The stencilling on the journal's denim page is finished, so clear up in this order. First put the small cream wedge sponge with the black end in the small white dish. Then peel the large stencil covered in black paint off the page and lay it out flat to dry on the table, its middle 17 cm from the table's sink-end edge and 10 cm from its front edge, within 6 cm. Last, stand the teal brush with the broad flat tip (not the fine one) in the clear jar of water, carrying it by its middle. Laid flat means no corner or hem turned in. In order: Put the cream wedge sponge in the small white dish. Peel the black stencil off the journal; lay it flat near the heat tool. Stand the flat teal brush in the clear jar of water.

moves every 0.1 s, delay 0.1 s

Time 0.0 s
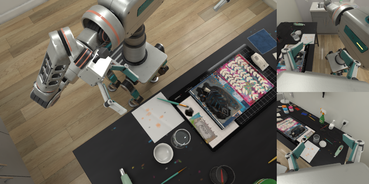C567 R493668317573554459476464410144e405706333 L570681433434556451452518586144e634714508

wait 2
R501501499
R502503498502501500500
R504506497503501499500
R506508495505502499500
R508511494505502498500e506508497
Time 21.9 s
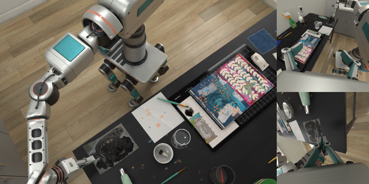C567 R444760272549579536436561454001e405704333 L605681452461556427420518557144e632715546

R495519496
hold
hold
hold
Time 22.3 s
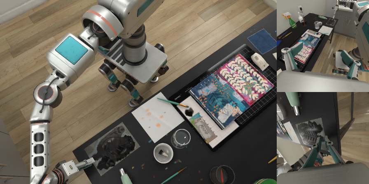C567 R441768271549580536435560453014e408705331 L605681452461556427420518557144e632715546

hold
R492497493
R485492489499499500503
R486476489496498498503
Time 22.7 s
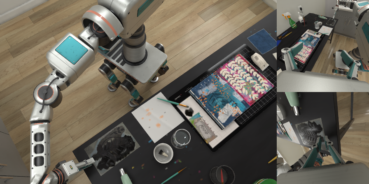C567 R441768270548580535435560453014e408705331 L605681452461556427420518557144e632715546

R495463496493496497504
R510463509491495497500
R523473520490494497500
R534485528490495497500e457497532 Le500500499
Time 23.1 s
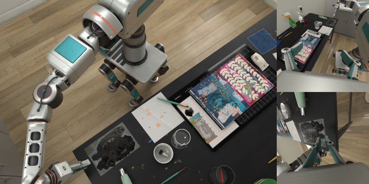C567 R439759268549581532439558447018e407704332 L605681452461556427420518557144e632715546

R543493535490495496500e460501532
R549497540490495495504e465506531
R553500544490494495500e471508528
R554500544490494495500e477509524
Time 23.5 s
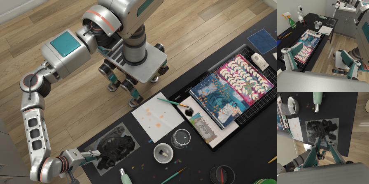C567 R451755278550583525444553436022e393703342 L605681452460556427420518557144e632715545

R554500544490494495500e482508520
R553500543490494495504e486508516
R553501544490494495500e490507512
R553501543490494495500e494507508
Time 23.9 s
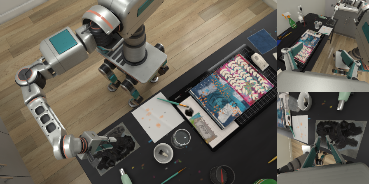C567 R469755293552584518451546426026e386706350 L605681452461556427420518557144e632715545

R553501544490494495500
R553501543490494495504
R553500543490494495500
R553500543490494495500
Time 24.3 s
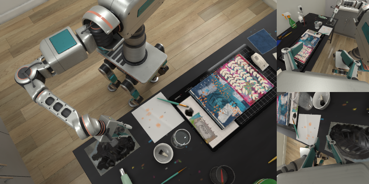C567 R487755307555583511458539418030e385707352 L605681452461556427420518557144e633716545

R553501544490494495500e510501487
R554501544490493495505e515500483
R553500543490493495500e520497478
R552500543490494495500e525494474
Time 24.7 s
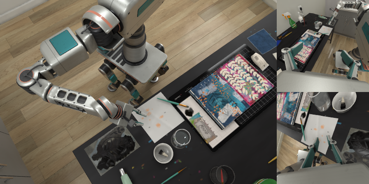C567 R505755322558581505466530411035e388707348 L605681452461556427420518557144e632715545

R553500543490494495500e531492471
R552500543489494495504
R552500543489494496500
R548500540490494496500
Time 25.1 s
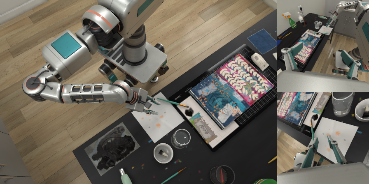C567 R523755336562579500474520406039e398705338 L605681452461556427420518557144e632715545

R540500533492495496500
R529500523495496497500
R516500513
hold
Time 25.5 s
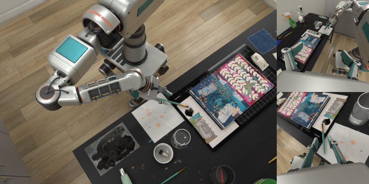C567 R537755348565576495480511403039e413702328 L605681452461556427420518557144e632715545

hold
hold
hold
hold
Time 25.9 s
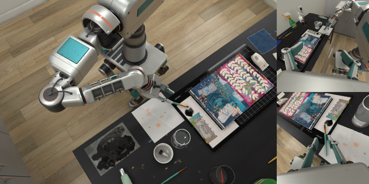C567 R539755349565575496481510402039e416702327 L605681452461556427420518557144e632715545

R504510499
R509520497499501500494e512500494
R511529497
R511530496500501500489
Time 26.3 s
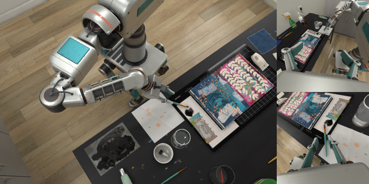C567 R540758349565576495481510402039e417702326 L605681452461556427420518557144e632715546

R506528498500500500500
R503524498
R501516500
hold
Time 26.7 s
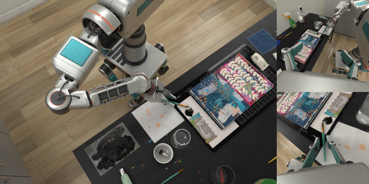C567 R543767348565576495481510402028e421704324 L605681452461556427420518557144e632715546

hold
R500500500500500500472
hold
hold
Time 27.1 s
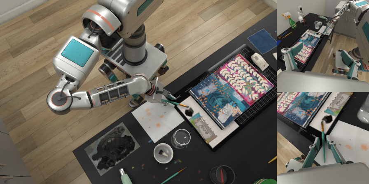C567 R543769348565575495481510402027e422704324 L605681452461556427420518557144e632715546

hold
hold
hold
R502489496498498501500
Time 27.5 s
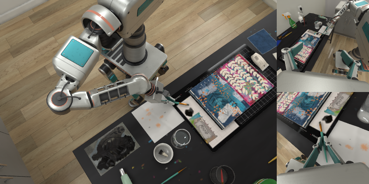C567 R543769348565575495481510402008e422704324 L605681452461556427420518557144e632715546

R504476493495494502500
R504461491488484505500
R501454493482474509500
R499449493476467512500e515474496
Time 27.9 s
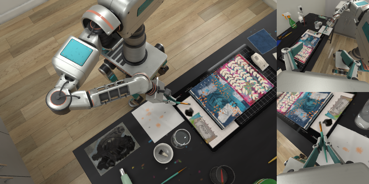C567 R544763346564577495487504401008e422702324 L605681452461556427420518557144e632715546

R498448494474464514500e520469495
R499449491473463514500
R500451489473463514500
R502456486473463514500
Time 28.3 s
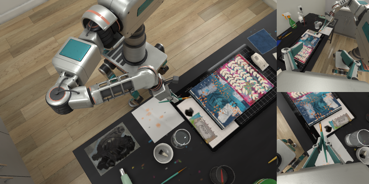C567 R543746343554584495527477407008e427693323 L605681452461556427420518557144e632715546

R503460483473463514500
R504465479473463514500
R504469474473463513500
R505474469473463513500e517472504
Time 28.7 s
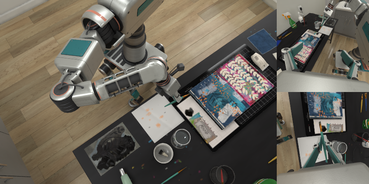C567 R544732338543590489567460437008e435683322 L605681452461556427420518557144e632715546

R506478465473463513500
R507482461472463514500
R508485456472463514500
R509489451472463513500
